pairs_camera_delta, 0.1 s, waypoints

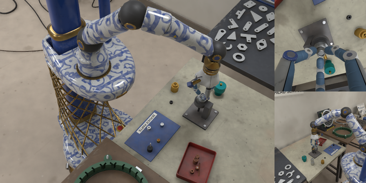R 277 10 1369, -2 62 79, -1 -79 62, 22, tips 0 -17 146, 17 10 146, -17 10 146. Base. Camera 1213, 2 -62 -78

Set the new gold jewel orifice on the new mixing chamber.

position x=-3 y=-11 z=-18 rotation rx=+0.0 ry=-0.2 rz=+0.2 grip=+7 thumb thumb_x=+0 thumb_y=-4 thumb_z=+0 index index_x=+3 index_y=+1 index_z=+0 middle middle_x=-3 middle_y=+1 middle_z=+0 | base forward=+0 left=+0 turn_left=+0.0
